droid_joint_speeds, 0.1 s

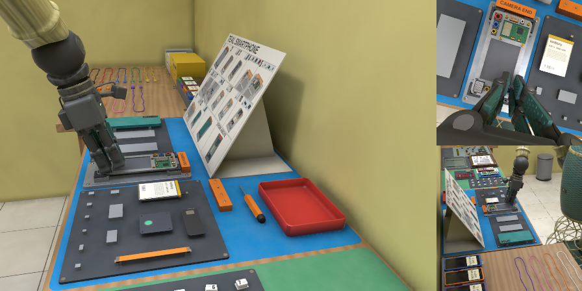R joints 152 5 40 125 -60 -36 86, 584 38 43, 29 -1 -96, -7 -100 -1, 10. Torso joints 419. Camera 603 -649 359, 28 88 -39, 96 -29 2

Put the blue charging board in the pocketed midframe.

[0.00, 0.02, 0.00, 0.00, 0.01, -0.01, -0.02, 0.87, 0.000]
